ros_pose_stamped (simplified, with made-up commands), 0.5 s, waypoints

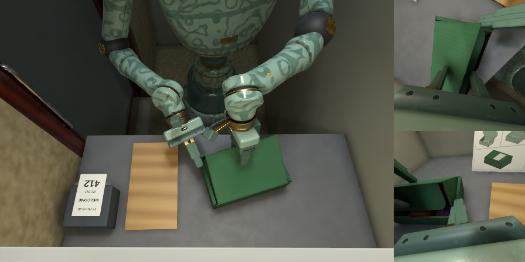R 492 -200 934, 87 18 -46, 20 -98 0, 0. L 508 -87 976, 28 1 -96, -96 -3 -28, 52. Base. Camera 708 -246 1597, -43 9 -90, 26 96 -2
right_pose: {position: {x: 0.4925, y: -0.1997, z: 0.9335}, orientation: {x: -0.849, y: -0.086, z: -0.519, w: 0.053}}
right_gripper: {position: 0.0000}
left_pose: {position: {x: 0.5081, y: -0.0875, z: 0.9758}, orientation: {x: -0.710, y: 0.690, z: -0.097, w: 0.100}}
left_gripper: {position: 0.0524}
base: {forward: 0.0000, left: 0.0000, turn_left: 0.000}

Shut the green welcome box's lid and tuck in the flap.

right_pose: {position: {x: 0.4927, y: -0.1997, z: 0.9264}, orientation: {x: -0.854, y: -0.088, z: -0.510, w: 0.051}}
left_pose: {position: {x: 0.5120, y: -0.0862, z: 0.9669}, orientation: {x: -0.705, y: 0.687, z: -0.121, w: 0.125}}
left_gripper: {position: 0.0484}
base: {forward: 0.0002, left: -0.0001, turn_left: 0.000}
